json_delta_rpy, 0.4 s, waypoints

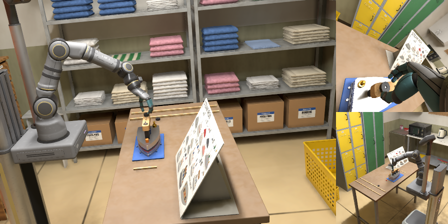R 506 54 167, -1 0 -100, 70 -71 -1, 35, tips 13 15 104, 20 63 105, 5 63 105. Base. Camera 641 -1436 728, -2 93 -36, 100 -1 -9

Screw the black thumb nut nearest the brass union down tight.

{"arm": {"position": {"x": -0.8, "y": 0.4, "z": 0.2}, "rotation": {"roll": -0.3, "pitch": -0.4, "yaw": 30.9}, "thumb": {"thumb_x": 0.2, "thumb_y": 0.3, "thumb_z": 0.0}, "index": {"index_x": 0.4, "index_y": 0.0, "index_z": -0.4}, "middle": {"middle_x": 0.0, "middle_y": -0.1, "middle_z": 0.0}}, "base": {"forward": 0.0, "left": 0.1, "turn_left": 0.0}}
